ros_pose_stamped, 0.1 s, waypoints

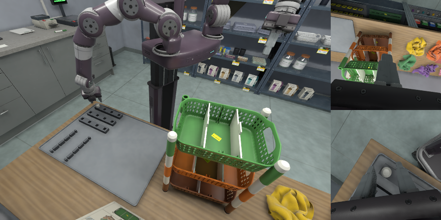R -242 -489 75, -40 19 -90, 42 91 0, 41. L 414 -3 480, 13 -34 -93, 93 37 0, 0. Base. Camera 567 -671 680, -52 51 -68, 67 74 5
right_pose: {position: {x: -0.2421, y: -0.4893, z: 0.0753}, orientation: {x: -0.210, y: -0.951, z: -0.050, w: 0.219}}
right_gripper: {position: 0.0415}
left_pose: {position: {x: 0.4145, y: -0.0026, z: 0.4803}, orientation: {x: 0.553, y: 0.812, z: -0.105, w: 0.151}}
left_gripper: {position: 0.0000}
base: {forward: 0.0000, left: 0.0000, turn_left: 0.000}

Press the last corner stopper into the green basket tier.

right_pose: {position: {x: -0.2419, y: -0.4896, z: 0.0755}, orientation: {x: -0.207, y: -0.951, z: -0.047, w: 0.223}}
left_pose: {position: {x: 0.4142, y: -0.0027, z: 0.4803}, orientation: {x: 0.557, y: 0.809, z: -0.106, w: 0.152}}
base: {forward: 0.0000, left: -0.0003, turn_left: 0.001}
